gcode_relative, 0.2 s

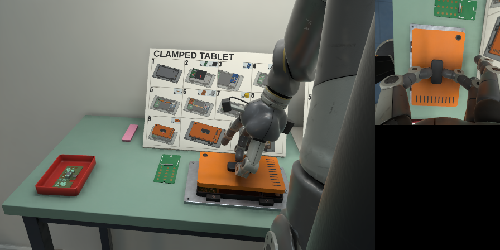R 436 -125 63, 18 26 -95, 89 -45 4, 20, tips 0 -24 159, 30 94 176, 0 19 160, -30 100 175. Base. Camera -76 219 476, 82 -33 -46, -37 -93 2

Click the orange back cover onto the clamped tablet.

G91 G1 X0.1 Y0.0 Z-7.3 A0.0 B0.0 C0.0 S4.7
M100 (thumb) 0.0 9.0 -6.1
M100 (index) 0.0 1.9 0.1
M100 (middle) 0.0 -13.4 -9.6
M100 (ring) 0.0 1.3 -1.2
